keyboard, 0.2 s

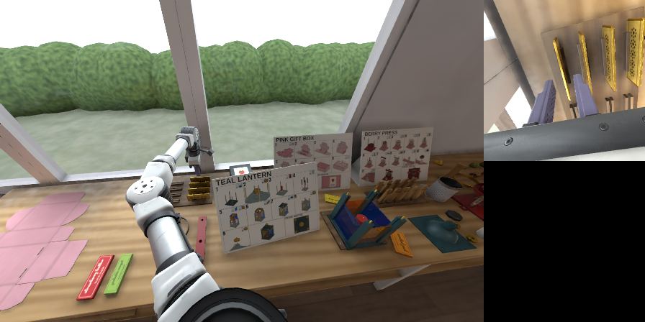R -228 578 626, 1 100 0, 12 0 -99, 26. Base. Head -7 39. Camera 675, 0 63 78, 100 0 0

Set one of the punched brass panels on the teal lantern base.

> a1 f14 w1 i1 j1 x4
